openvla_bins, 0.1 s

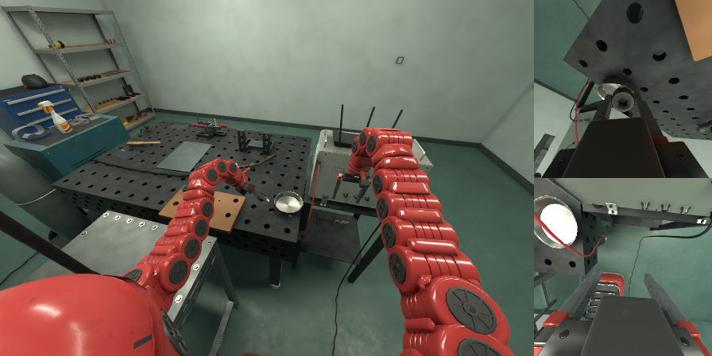R 315 80 712, 0 76 65, 97 17 -19, 80. L -27 88 840, 56 50 66, -60 -31 74, 39. Camera 741, 0 -76 -66

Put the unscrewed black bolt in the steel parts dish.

128 128 128 128 128 128 255 147 129 133 139 138 117 96
